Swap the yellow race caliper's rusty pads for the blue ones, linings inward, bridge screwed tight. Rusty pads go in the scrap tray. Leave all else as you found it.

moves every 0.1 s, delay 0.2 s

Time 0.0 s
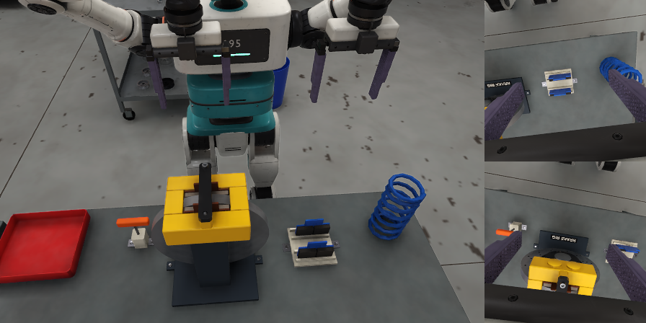C547 R476610403500600500600500510128e405556424 L560610408500600500600500509128e608556465

hold
B505500498
B518500493
B533500487
B541499483
B539499485
B526500490
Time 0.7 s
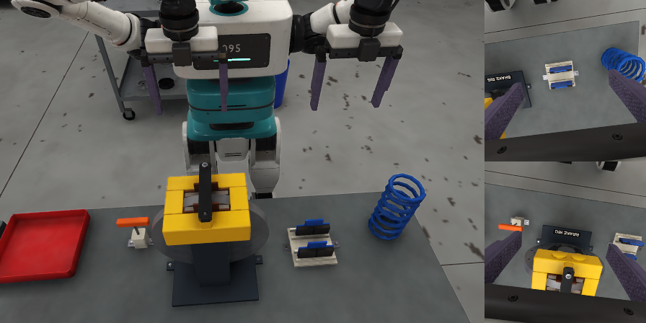C547 R474611391500600500600500506128e404556415 L558610394500600500600500506128e608556449

B509500493
B499500485
B498500470
L498500499 B499500456
R498501498 B500500451
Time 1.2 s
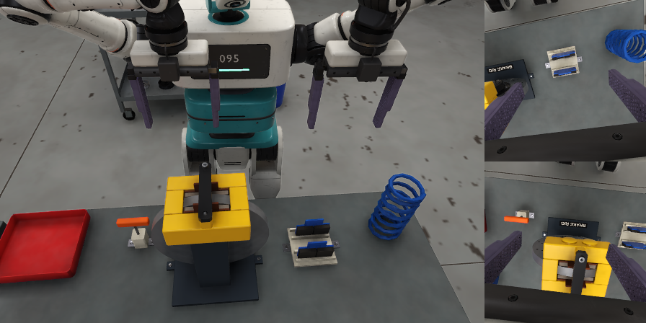C547 R468610387500600500600500500128e400556414 L553610384500600500600500500128e606556434

B500500458
B500500475
R502500500
L502500500
R501500499
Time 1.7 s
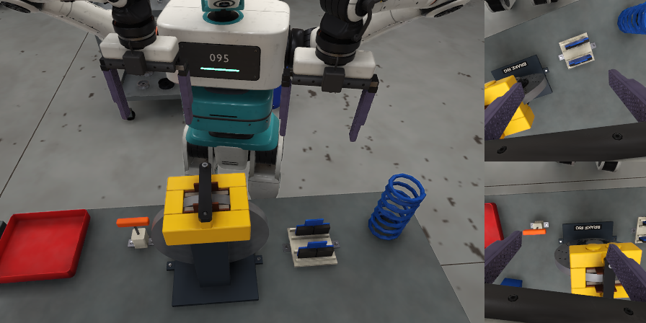C547 R457610390500600500599500487128e393556427 L540610377500600500599500487128e600556421

hold
hold
hold
hold
hold
L501500500
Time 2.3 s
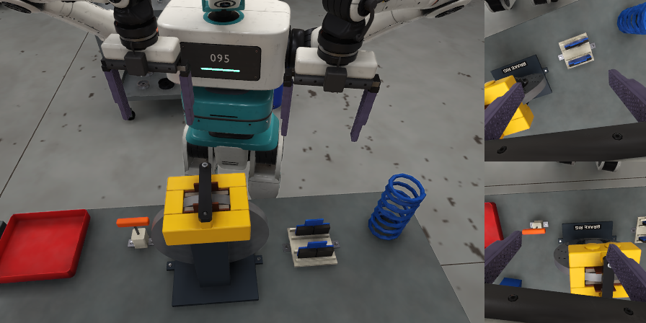C547 R458610390500600500599500488128e393556426 L541610377500600500599500487128e600556421

L504499500500499500500
L507498499499497500500
L509497499499496501500e505499508
L511497499499495501500e506498511
L514496499498494501500e507500512
L517496499498493501500e508501514
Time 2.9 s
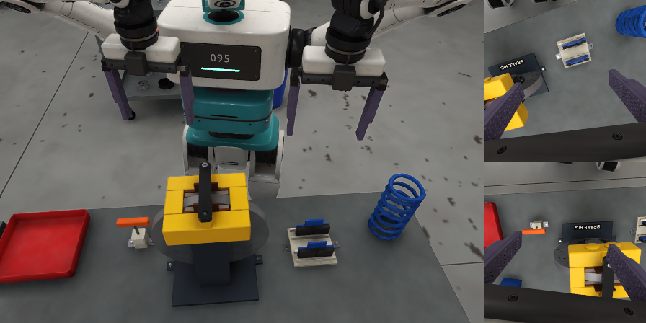C547 R458610390500600500599500488128e393556426 L545609376499600499600501493128e602556425

L519496500498493501500e509502515
L520496501498492502500e511503516
L521496501498491502500e512504518
L523497502498490503500e512505519
L524498503499490504500e513508520
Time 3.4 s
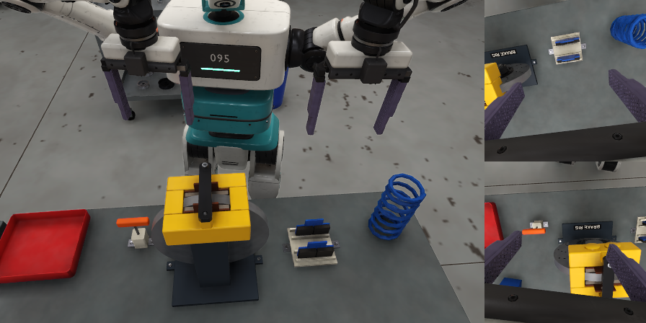C547 R458610390500600500599500488128e393556426 L556607377496600494600505508128e608558433

L524499504499490505500e513510520
L523500504499490505500e513512520
L522502505499490506500e514514520
L521504506499490507500e514517519
L519506506500491507500e514519517
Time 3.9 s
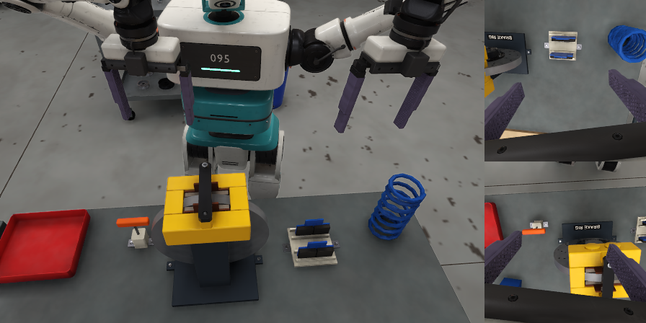C547 R458610390500600500599500488128e393556426 L569607379486599490595516527128e616565445

L516508506501492508500e512520514
L512509505501492509500e512523513
L509511505501493509500e511525511
L505513504501495509500e510525508
L501513503502497510500e509526503
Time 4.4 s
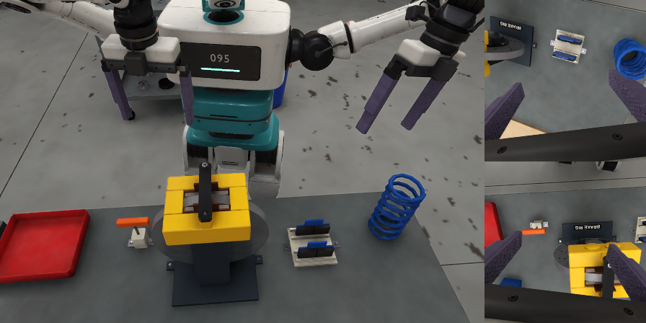C547 R458611390500600500599500488128e393556426 L577611382471595487585531542128e624578453

L496513502502498510500e508527499
L492514500502499509500e507528497
L488513499502501509500e505527492
L484512499503502508500e503524487
L481511499503503507500e502522484
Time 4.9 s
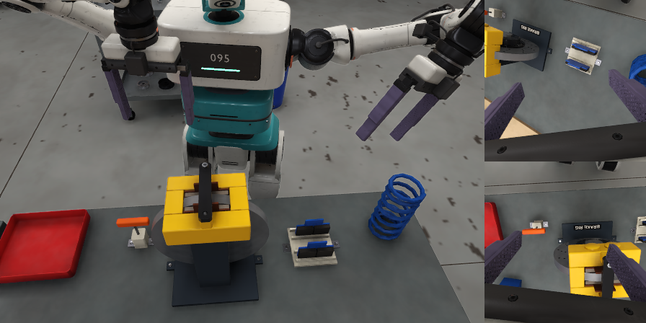C547 R458610390500600500599500488128e393556426 L573619382454588489577546545128e628593452

L479510498503505506500e501520481
L477508497502507505500e498517477
L477507496501508503500e497515475
Re500499501 L477505496501508501500e495510473
L476503497501509499500e492505473
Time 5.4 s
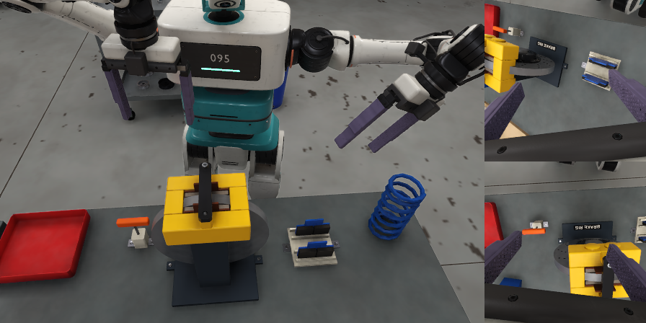C547 R458610390500600500599500488128e393556426 L562624381444583499576552539128e628604441

Re500499500 L474502497500510497500e492500470
Re500501500 L476502498499509496500e491496474
L480501499499508495500e490493477
L482500499499508494500e489489477
L484499499499508493500e490486480
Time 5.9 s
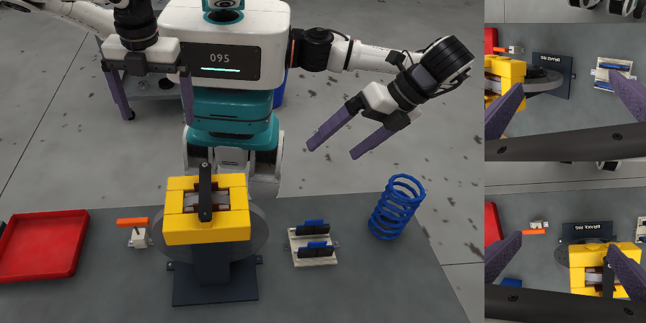C547 R458610390500600500599500488128e393555426 L549625380450586508585546526128e623603426

L486499499498507492500e489482482
L489499499498506492500e490480486
L492498499497505491500e490482487
L494498499497504491500e490482489
L496498499497503491500e490479492
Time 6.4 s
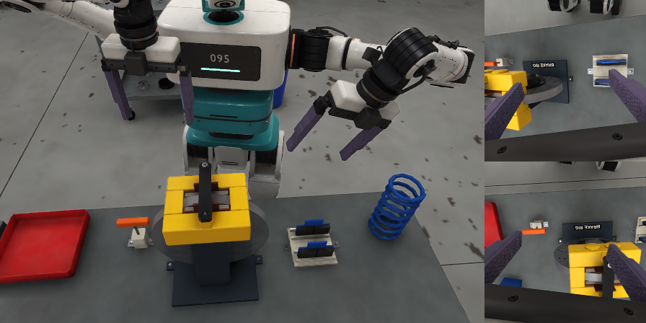C547 R458610390500600500599500488128e393555426 L542624379466593510594533513128e617594416

L499497498497502491500e490479494
L500497498497502491500e490479496
L502497498497501491500e491480498
L503496498497501492500e492481499
L503496498497500492500e493483500
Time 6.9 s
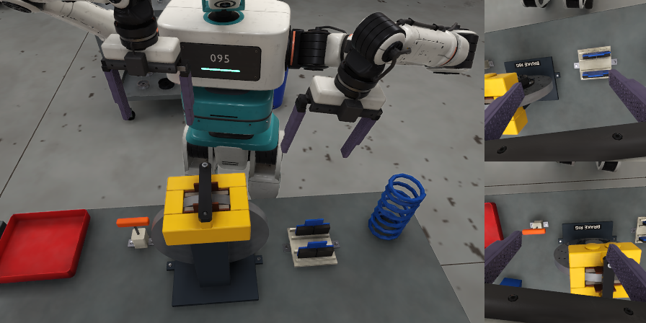C547 R458611390500600500599500488128e393556426 L541623378484598506598516507128e611582413

L504497498497500493500e493485501
L504497498498500494500e495487502
L504497499498500495500e495489501
L503497499498499496500e497491502
L502498499499499497500
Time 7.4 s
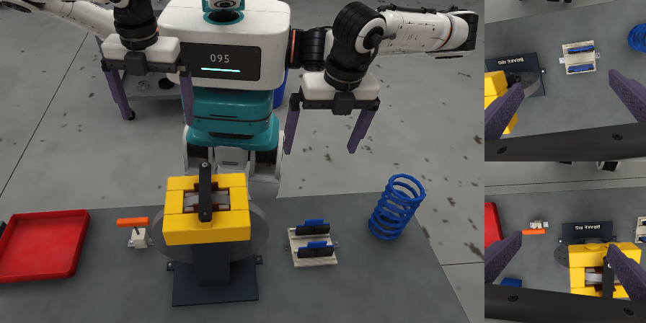C547 R458610390500600500599500488128e393555426 L544621377497600501600503507128e608574413

L502498499499500498500
hold
hold
hold
R494502497500500500484
R487505493500499500500
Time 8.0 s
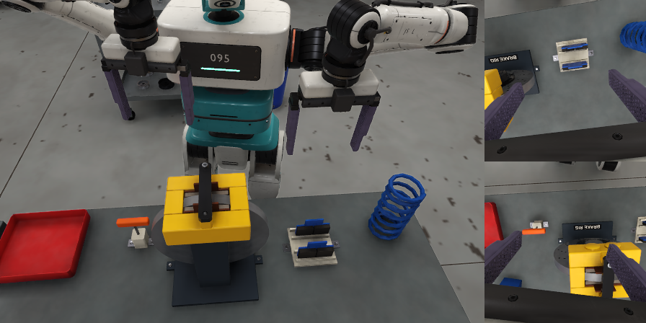C547 R458610390500600500599500488128e393555426 L544620377500600500600500507128e607572414

R478510487500498500500
R469515482500497500500
R465521479500497500500
R465527479500497500500
R469533482500496500500e483519502
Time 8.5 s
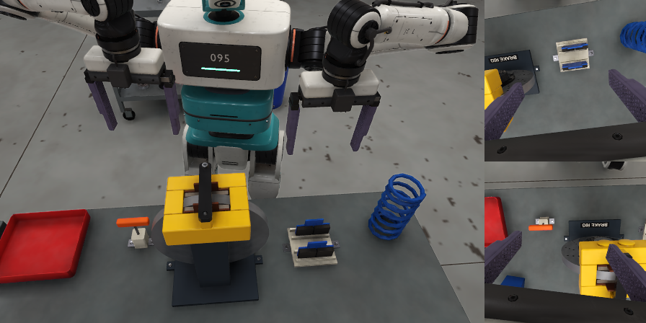C547 R446616383500600501600500491128e385563426 L544620377500600500600500507128e607572414

R473538484499496501500
R479542487499497501500
R485546491499497500500
R490548495500496500500e491520497
R494549497500496501500e495516496
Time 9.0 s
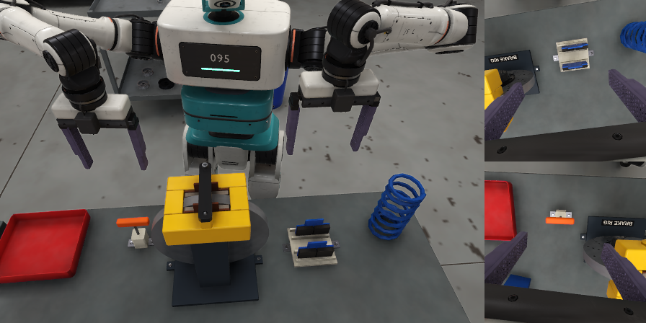C547 R431637374500600501600500498112e377575426 L544620377500600500600500507128e607573414

R499549498499497500500
R500549499499497500500
R500547500500497500500
R500542501500498500500
R500530500499498500500e500510496
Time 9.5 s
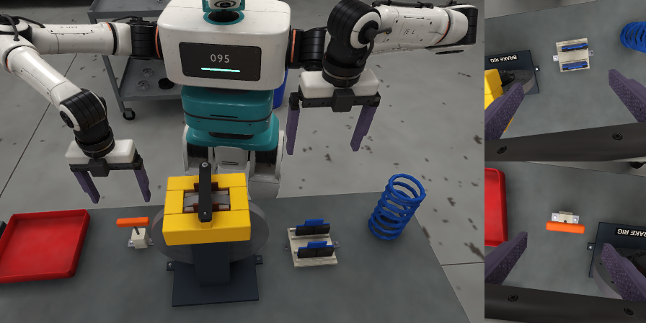C547 R429664373500600500600500505112e375586422 L544620377500600500600500507128e607573414

R500519500
R500508500
R500502500
hold
hold
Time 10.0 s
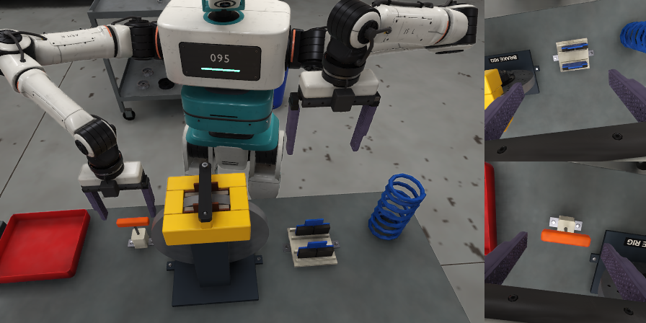C547 R429677373500600500600500507112e375589421 L544620377500600500600500507128e607573414

R500506500500500500496
R500513500
R500522500
R501528500
R501525500
R500519500
